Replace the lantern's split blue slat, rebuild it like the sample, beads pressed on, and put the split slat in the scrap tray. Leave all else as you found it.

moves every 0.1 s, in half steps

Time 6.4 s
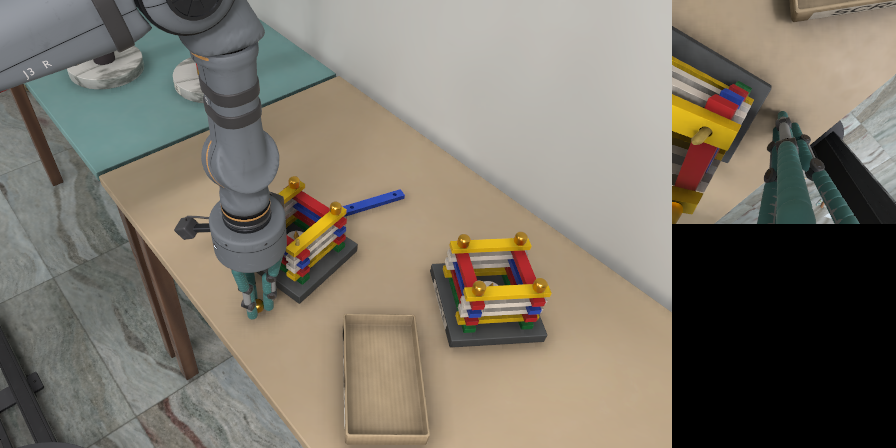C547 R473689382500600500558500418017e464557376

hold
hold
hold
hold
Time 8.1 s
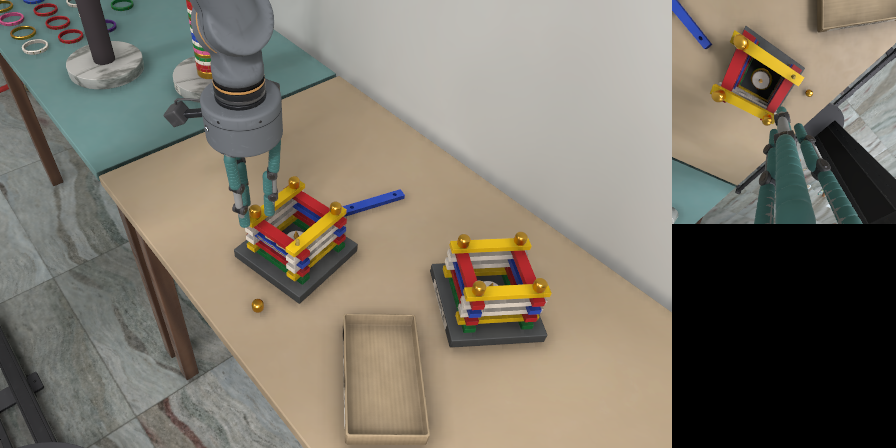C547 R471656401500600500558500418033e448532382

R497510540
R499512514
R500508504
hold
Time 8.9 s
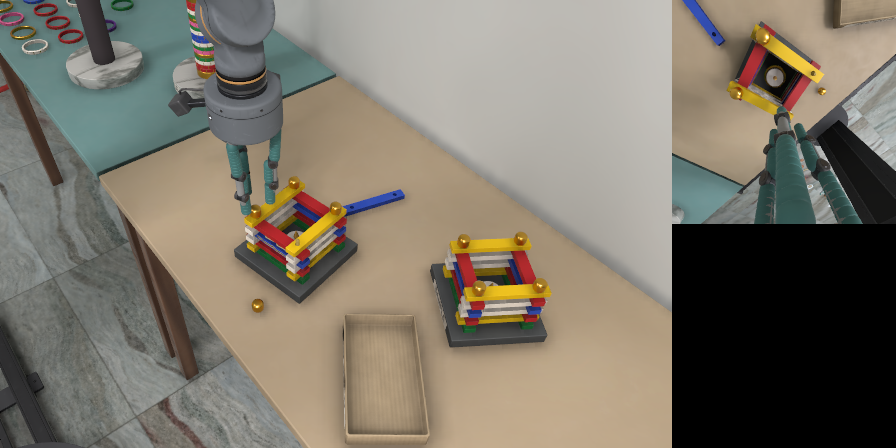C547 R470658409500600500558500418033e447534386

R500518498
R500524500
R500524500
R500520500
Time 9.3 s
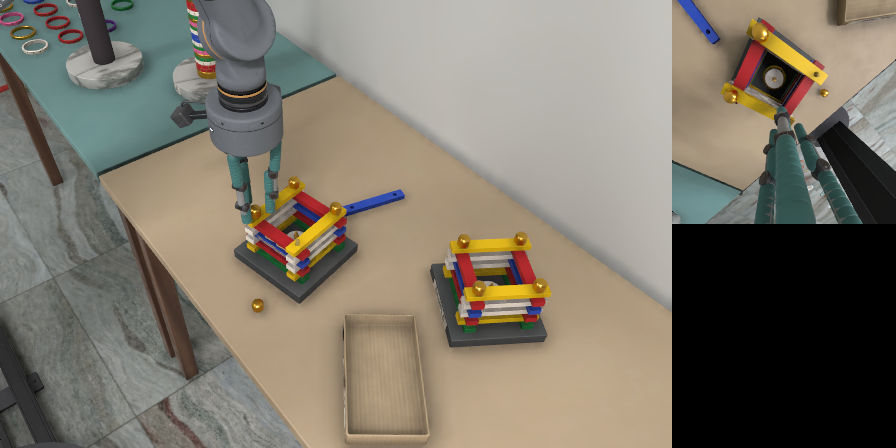C547 R470663409500600500558500418033e449538387

R500512500
R498506500
hold
R500500500
R500500500500500500476
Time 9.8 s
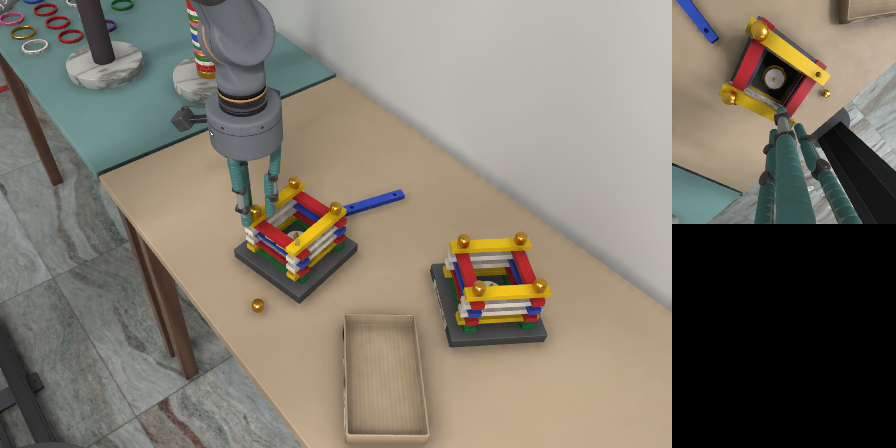C547 R470664409500600500558500418033e449539388

hold
hold
hold
hold
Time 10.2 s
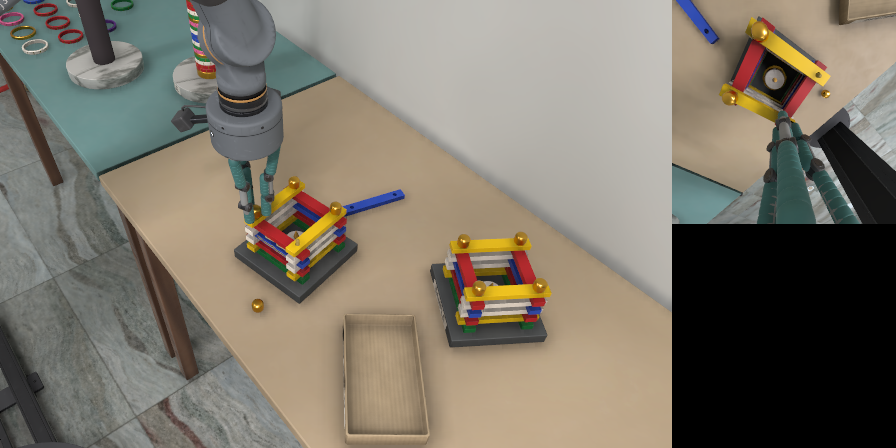C547 R470664409500600500558500418019e449539388

hold
hold
hold
hold
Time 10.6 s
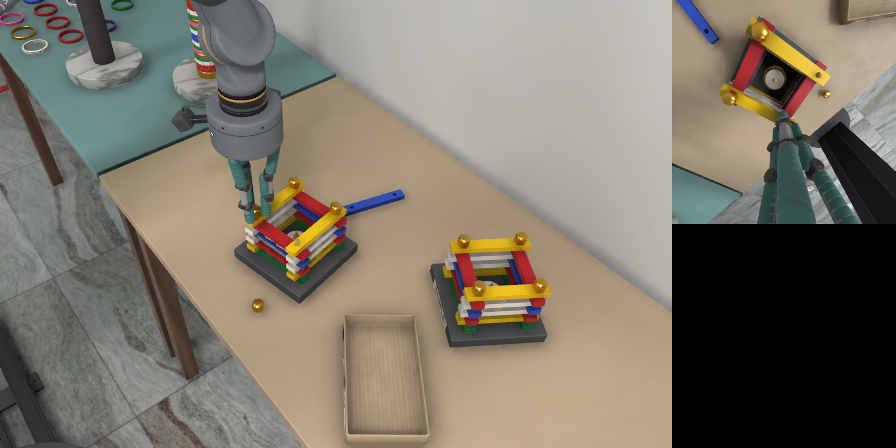C547 R470664409501600500558500418018e449539388

hold
R500494500
R500488500
R500482500
R500484500
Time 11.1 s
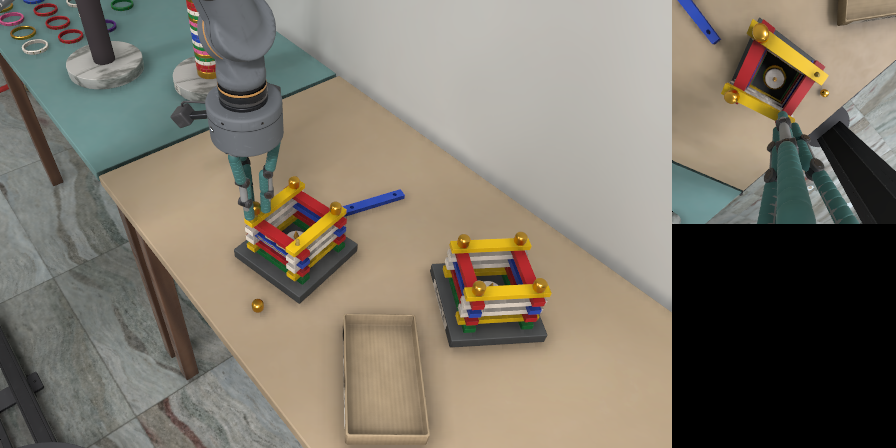C547 R470662409500600500557500418017e449537387

R500490500
hold
hold
hold
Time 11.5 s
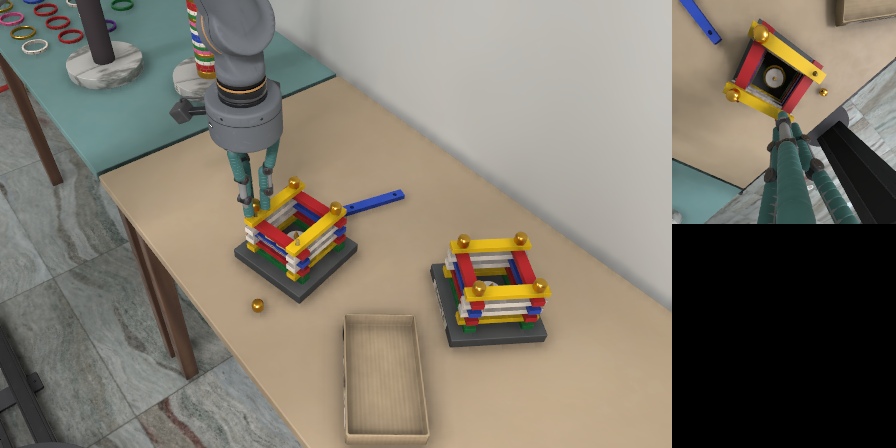C547 R470661409500600500558500418017e448536387

R495492492
R486484481
R468488456
R452502436
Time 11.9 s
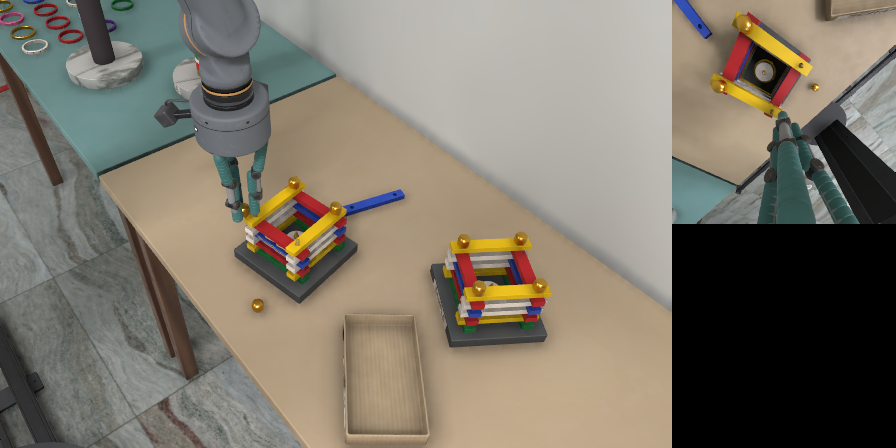C547 R465659402501600500558500418017e447532384

R455540438500500502500
R466578453
R482600473
R491600487
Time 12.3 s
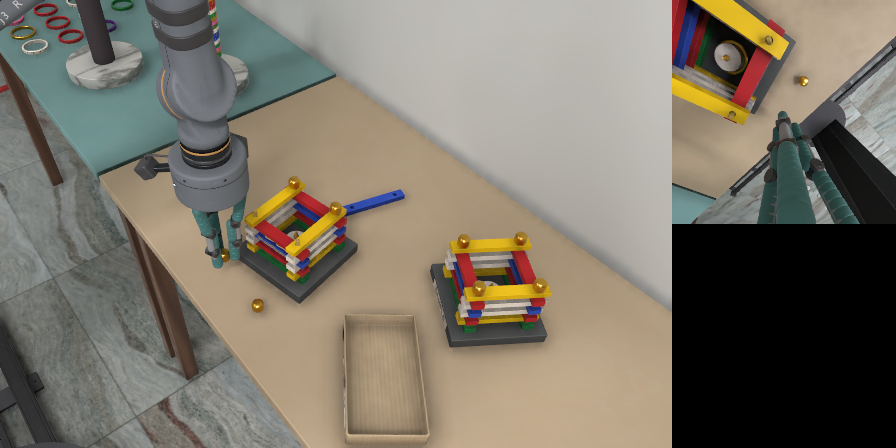C547 R459673393500600500558500418017e451541385

R496584494
R498564498
R498542500
R500524500
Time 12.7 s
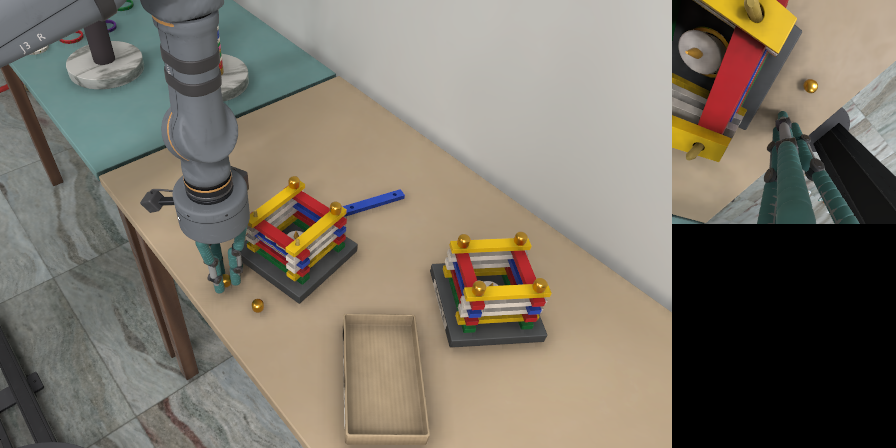C547 R458689393500600500558500418017e454555388

R500510500
Re478508472
Re478506472
Re478506472
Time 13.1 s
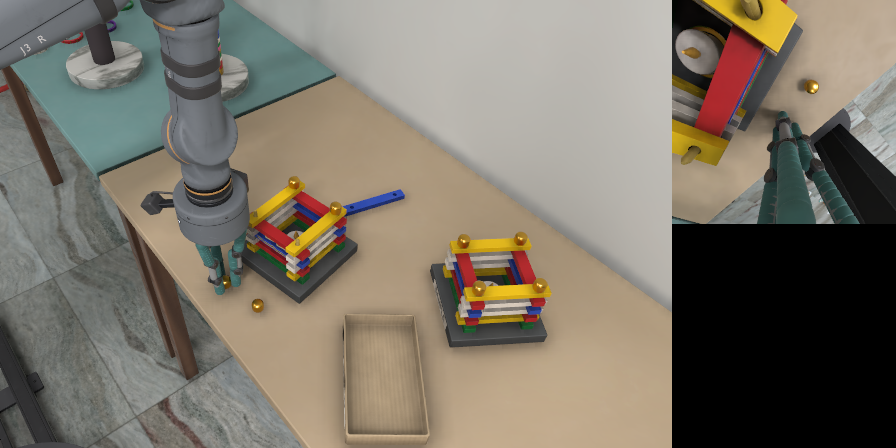C547 R458689393500600500558500418017e455556388

hold
hold
R500500500
hold
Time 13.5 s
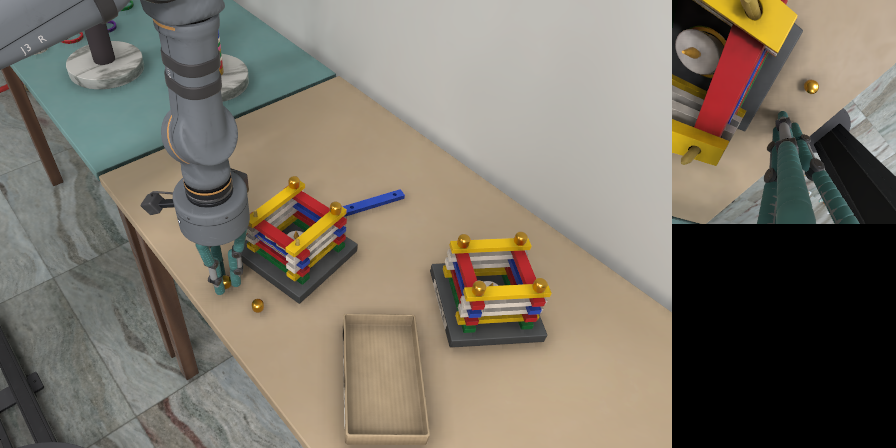C547 R458689393500600500558500418017e455556388

hold
hold
R500500500500500500515
hold
hold
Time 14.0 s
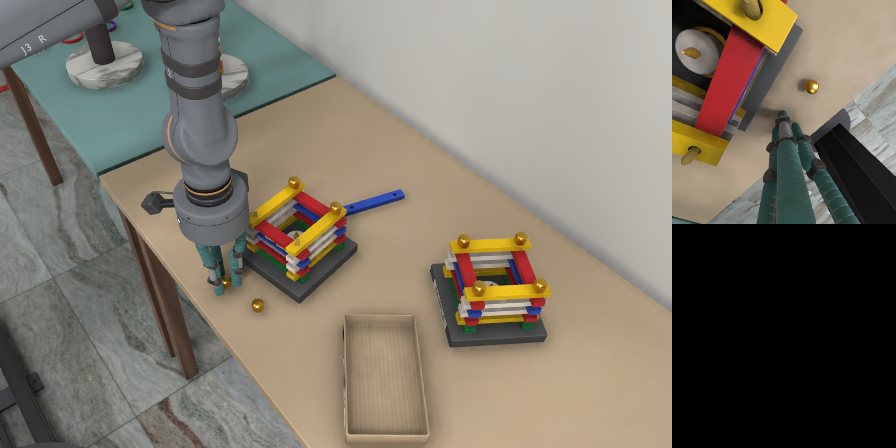C547 R458689393500600500558500418024e455556388

hold
hold
R500488500
R500470500
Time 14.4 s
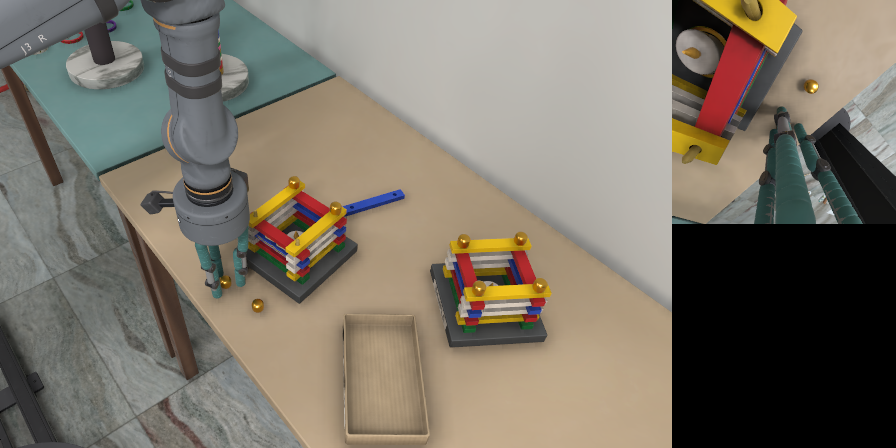C547 R458688393500600500558500418033e454555388

R502442502
R504414506
R513400517
R523402530e477414492
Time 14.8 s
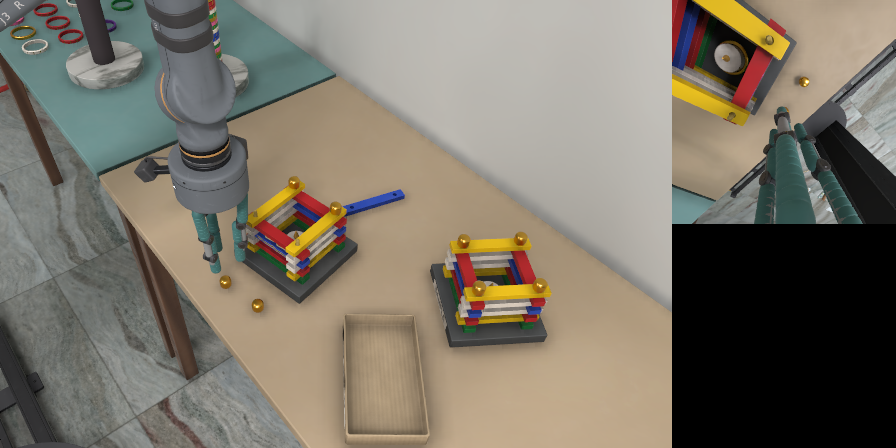C547 R460671394500600500558500418033e450540385

R538414549e482440505
R550434568
R561452577
R567466581
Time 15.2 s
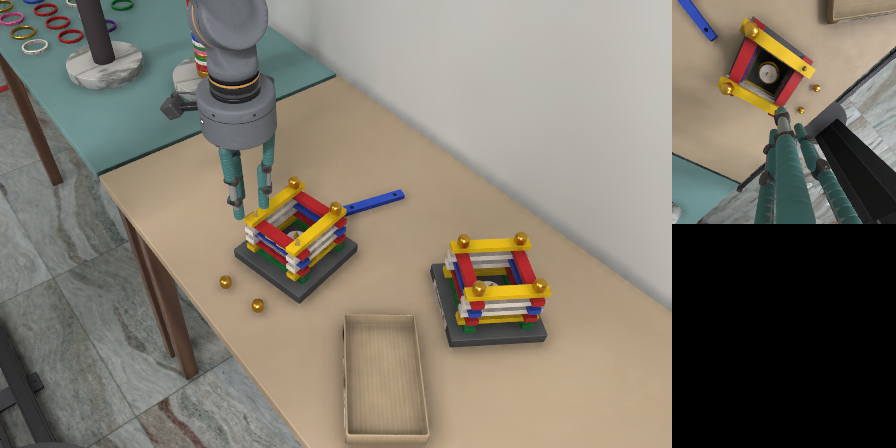C547 R470656408500600500558500418033e447532387

R569480586
R565492587
R548510564
R527526532
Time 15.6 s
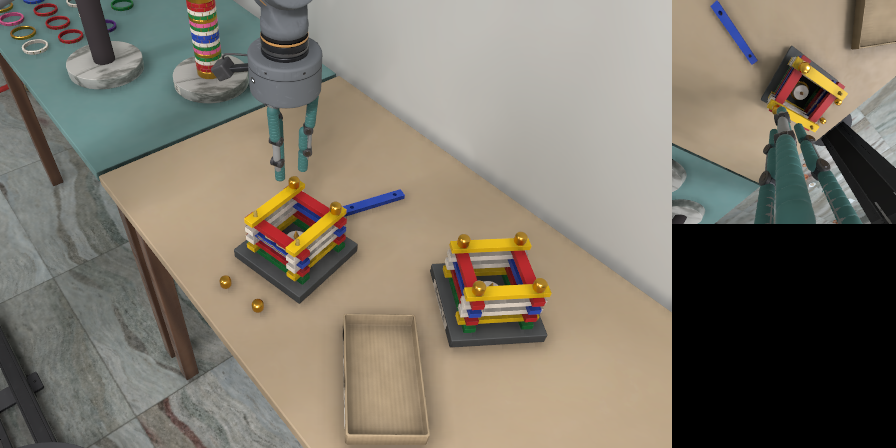C547 R483654425499600499558500418033e450542394

R511524511
R504512502
R502504502
hold
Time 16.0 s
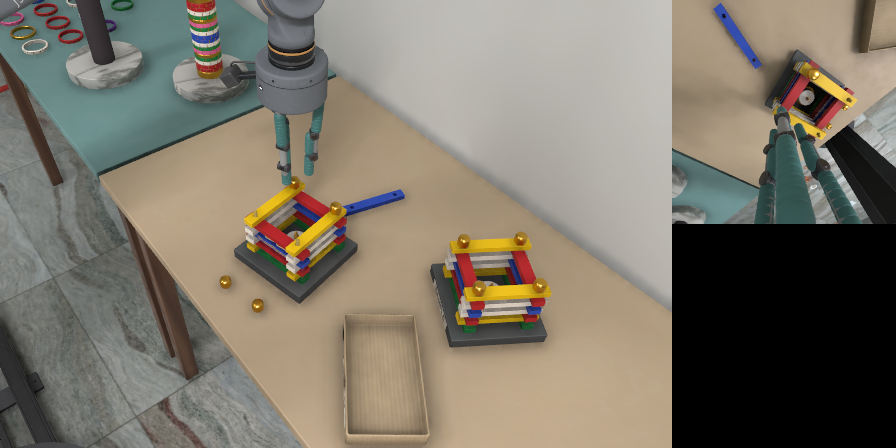C547 R485657426500600500558500418033e451546396

hold
hold
R500510500
R500518500
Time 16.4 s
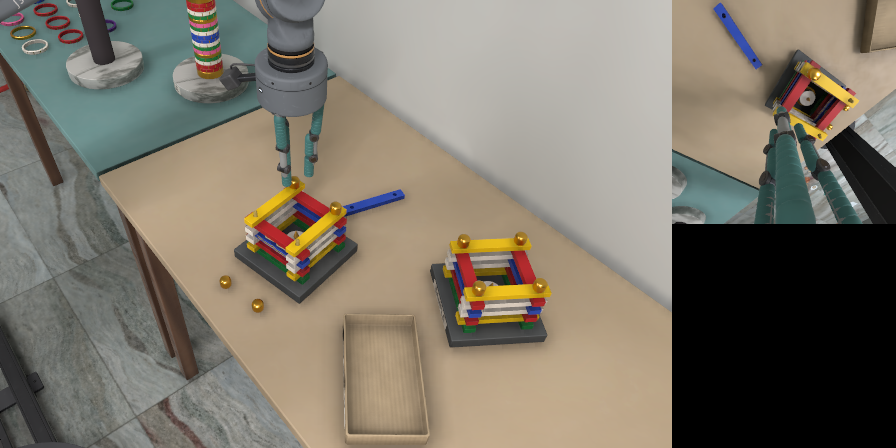C547 R485659426500600500557500418033e451546396

R500524502
R500526502
R500522500
R500514498
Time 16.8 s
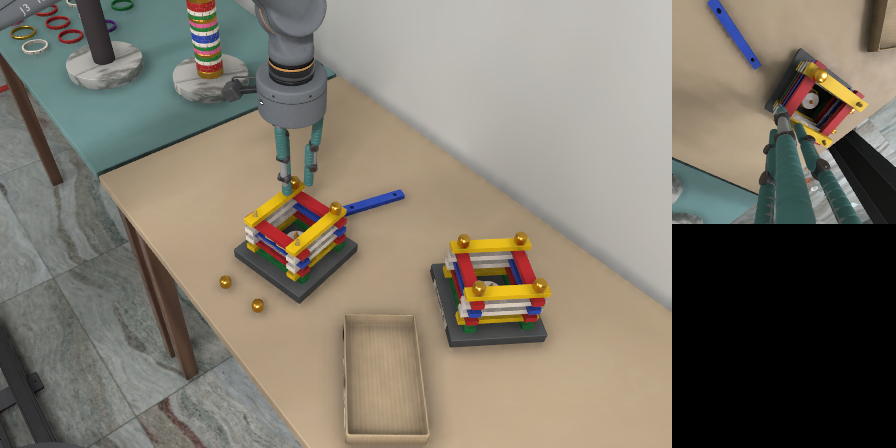C547 R485664426500600500557500418033e452550397

R500506500
R500502500
hold
R500500500500500500476
hold
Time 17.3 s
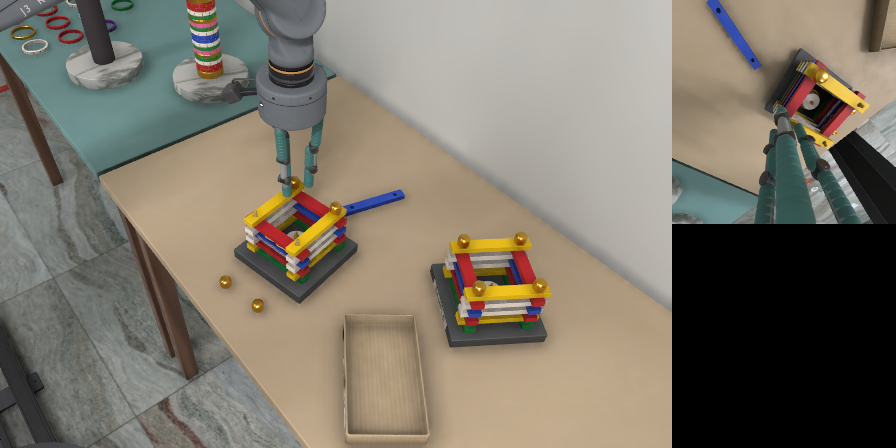C547 R485664426500600500557500418030e453550397

hold
hold
hold
hold
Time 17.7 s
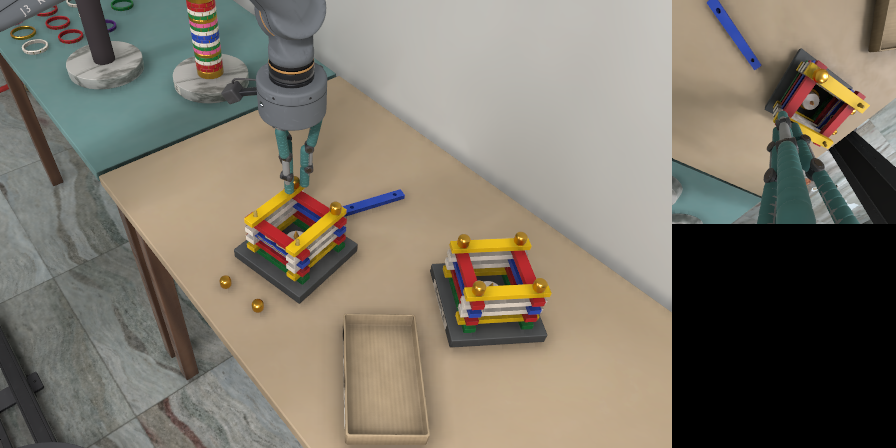C547 R485664426500600500557500418018e453550397

hold
hold
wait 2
R500494500
R500490500
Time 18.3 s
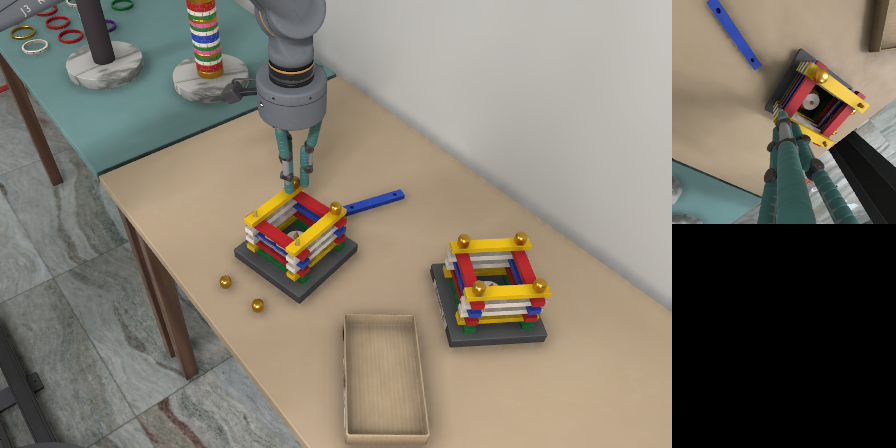C547 R485664426500600500557500418018e452550397

R500482500
R500478500
R500490500
R500498500500500500500
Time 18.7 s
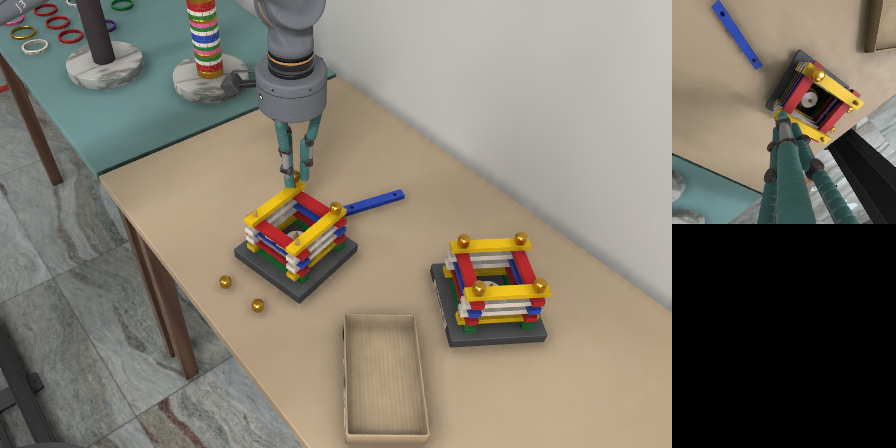C547 R485661426500600500557500418017e452548396

hold
hold
R493492507
R483486517
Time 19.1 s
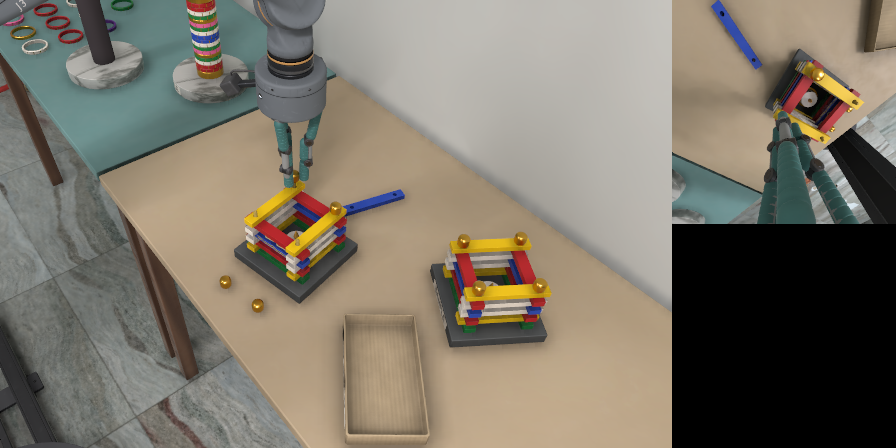C547 R484660427500600500557500418017e452547397

R463486541
R445490563
R434496576
R430500580
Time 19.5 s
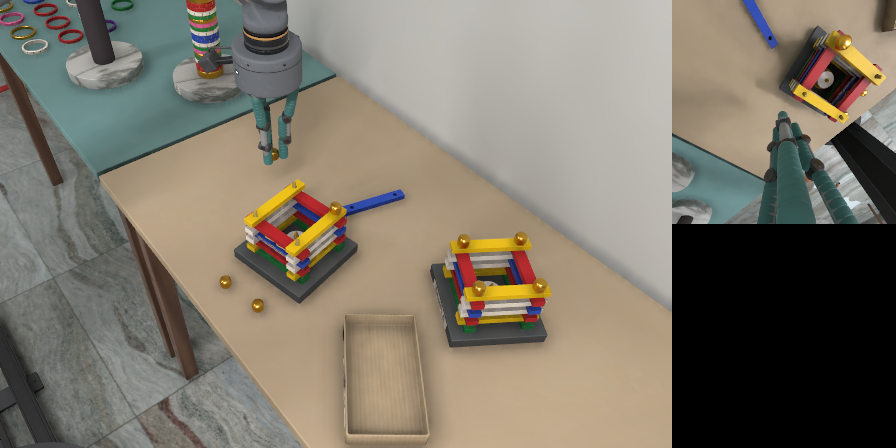C547 R474658439500600500557500418017e444546405

R432512578
R434526576
R443550567
R454572554
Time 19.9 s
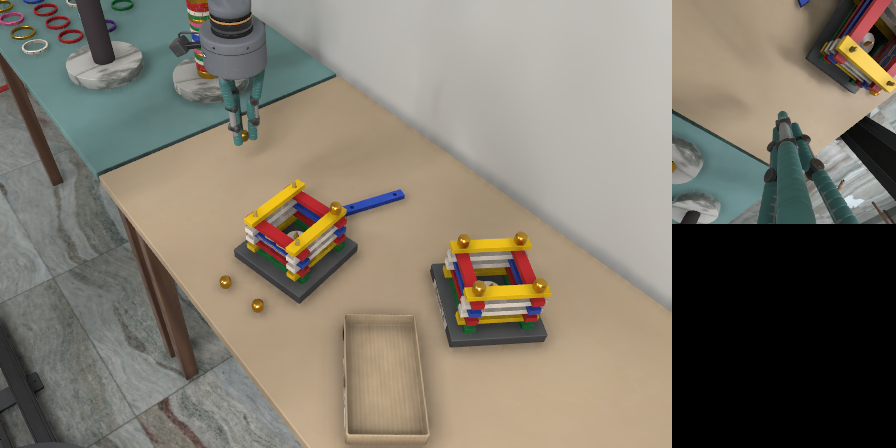C547 R459664455500600499557499418017e435553417

R471588537
R484594521
R493582511
R498564504
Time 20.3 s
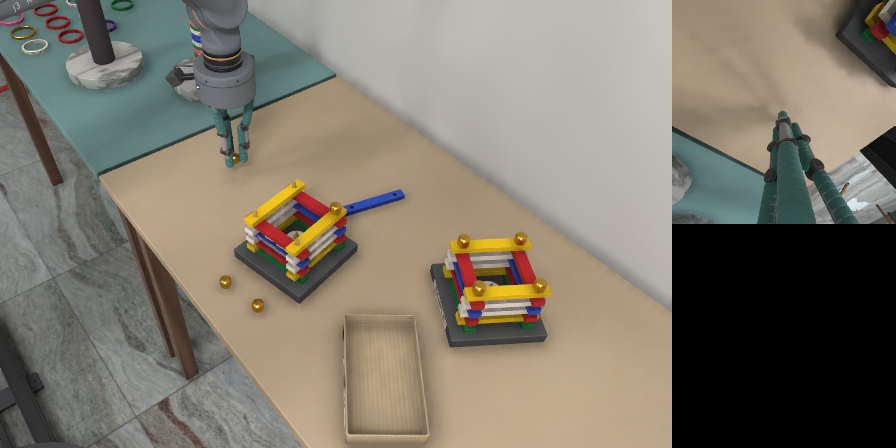C547 R454683460500600499557499418017e432570423

R502540502
R502522500
R502510498
hold
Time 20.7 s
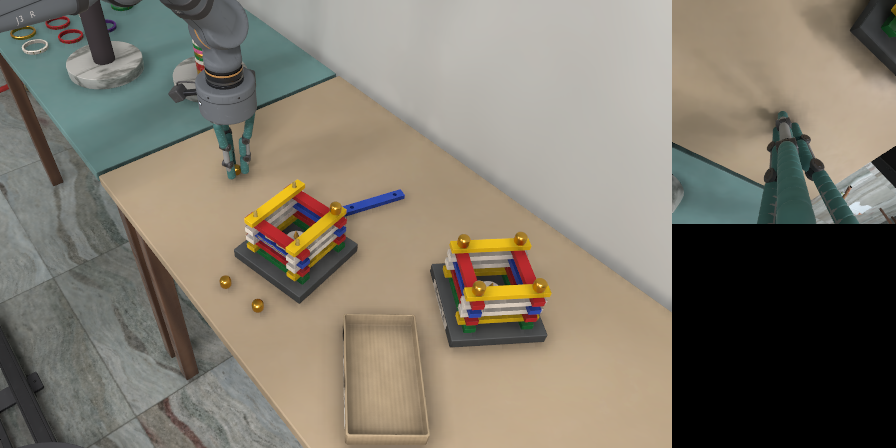C547 R454689461500600500557500418017e432576423

hold
hold
R500500500500500500515
hold
hold
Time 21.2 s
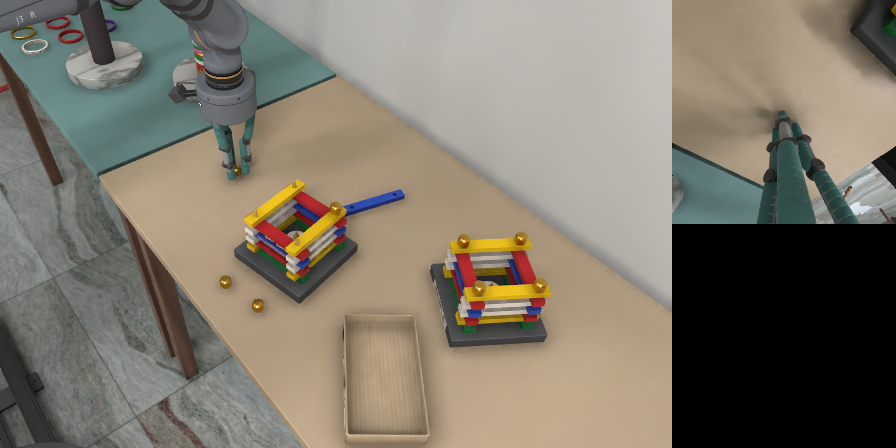C547 R454689460500600500557500418020e432576423

hold
hold
hold
R502490500
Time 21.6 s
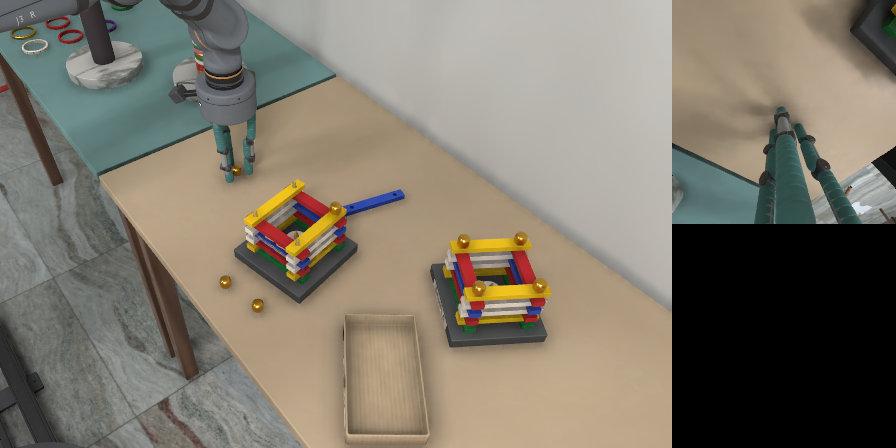C547 R454689460500600500557500418033e432576423

R502476500
R502452498
R504424496
R513406487
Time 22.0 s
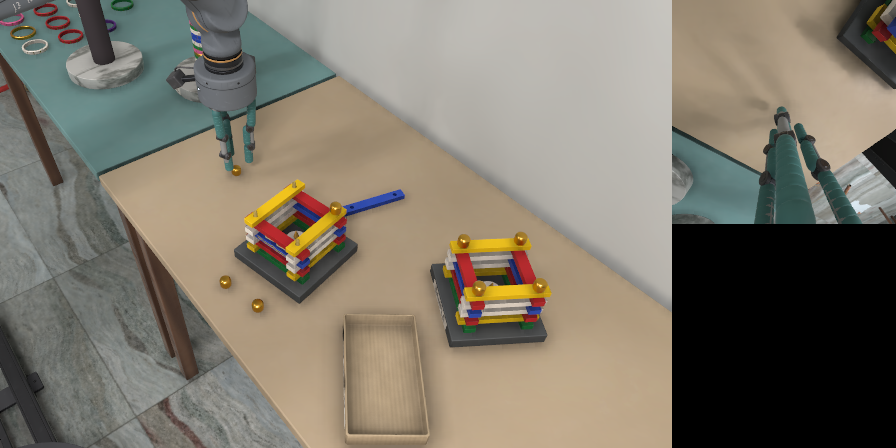C547 R455679460500600501557500418033e432566422

R526404472
R540416454
R555432441
R567448432
